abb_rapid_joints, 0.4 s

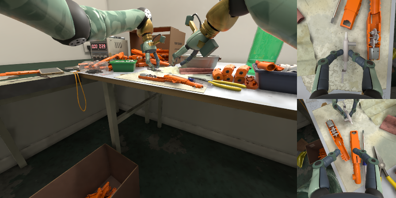R joints 69 3 -54 97 49 -77 97, 452 156 60, 31 64 -70, 90 -44 0, 22, tips 0 -17 96, 0 16 97. L joints 84 45 -56 63 90 -101 6, 511 262 30, -6 -34 -94, -99 16 0, 6, tips 0 8 96, 0 -10 96. Torso joints 181. Head 32 23. Camera 119 49 96, 78 48 -39, 52 -85 0
T_ROB_R: MoveAbsJ [68.9,2.6,-53.6,96.5,48.6,-77.0,97.1], vmax, fine, tool0;
T_ROB_R: g_MoveTo 21.8;
T_ROB_R: Set_thumb [0.0,-16.5,96.2];
T_ROB_R: Set_index [0.0,16.2,97.0];
T_ROB_L: MoveAbsJ [84.3,45.3,-55.9,62.8,89.6,-101.1,6.2], vmax, fine, tool0;
T_ROB_L: g_MoveTo 6.4;
T_ROB_L: Set_thumb [0.0,7.6,96.0];
T_ROB_L: Set_index [0.0,-9.8,96.5];
Set_torso [180.7];
Set_head [31.6,23.0];

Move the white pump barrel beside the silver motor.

T_ROB_R: Set_thumb [0.0,-16.6,96.2];
T_ROB_R: Set_index [0.0,16.5,97.0];
T_ROB_L: MoveAbsJ [84.6,43.5,-57.2,61.9,89.3,-105.3,-7.0], vmax, fine, tool0;
T_ROB_L: g_MoveTo 0.0;
T_ROB_L: Set_thumb [0.0,2.8,93.9];
T_ROB_L: Set_index [0.0,-2.5,93.5];
